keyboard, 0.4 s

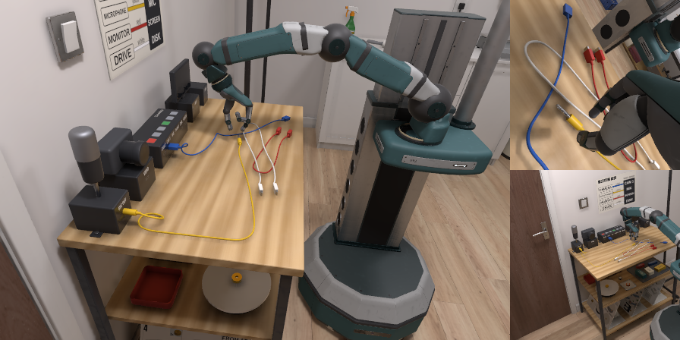R -36 465 948, -9 99 -15, 98 11 15, 13, tips 15 27 124, 16 66 125, 6 43 74. Base. Camera 525, 3 55 83, 100 -5 0

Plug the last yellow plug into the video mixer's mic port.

> d8 f37 s1 k1 l5 x1 index 1 -1 0 middle 0 0 1
